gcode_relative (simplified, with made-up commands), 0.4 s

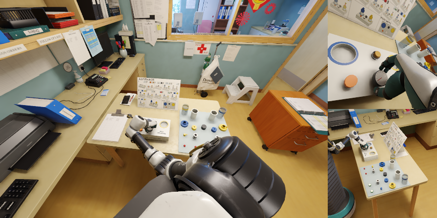R 483 -313 855, 0 0 -100, 21 -98 0, 48, tips 14 15 125, 24 78 125, 5 77 125, -10 42 58, -22 40 53. Base. Head -43 45. Camera 51 -58 1561, 52 -48 -71, -68 -73 0

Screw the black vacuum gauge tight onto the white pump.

G91 G1 X0.2 Y0.1 Z0.7 A0.1 B-0.1 C42.9 S48.3
M100 (middle) 1.0 0.9 -0.1
M100 (ring) 0.1 -1.8 2.5
M100 (little) -0.7 0.3 0.9
